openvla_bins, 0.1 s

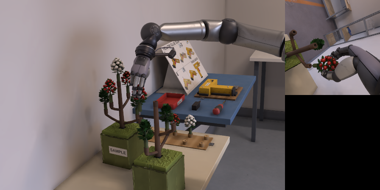R -11 -8 1139, -16 92 36, -25 31 -92, 35, tips 13 16 104, 20 63 105, 6 63 105, -9 36 47. Base. Camera 705, -6 -95 -31

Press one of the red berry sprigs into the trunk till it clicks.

128 128 128 128 128 128 65 128 128 128 128 128 128 128 128 128 128 128 128 128 128 128
